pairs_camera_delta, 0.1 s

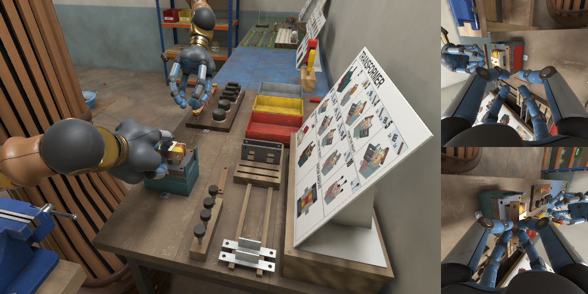R -158 16 655, 19 6 98, 79 -60 -12, 19, tips 0 -18 178, 20 3 178, 3 20 178, -18 -3 178. L -103 -141 819, -17 97 -15, -57 3 82, 35, tips 0 27 179, 28 0 179, 0 -28 179, -27 0 179. Base. Camera 542, 0 -82 -58

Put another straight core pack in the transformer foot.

R: position x=+0 y=+5 z=+3 rotation rx=-0.4 ry=+0.0 rz=+0.4 grip=-15 thumb thumb_x=+0 thumb_y=+3 thumb_z=-2 index index_x=-6 index_y=-2 index_z=-3 middle middle_x=-2 middle_y=-6 middle_z=-3 ring ring_x=+6 ring_y=+3 ring_z=-3 | L: position x=+0 y=+0 z=+0 grip=+1 thumb thumb_x=+0 thumb_y=+0 thumb_z=-1 index index_x=+0 index_y=+0 index_z=+0 middle middle_x=+0 middle_y=+0 middle_z=+0 ring ring_x=+0 ring_y=+0 ring_z=+0 | base forward=+0 left=+0 turn_left=+0.0
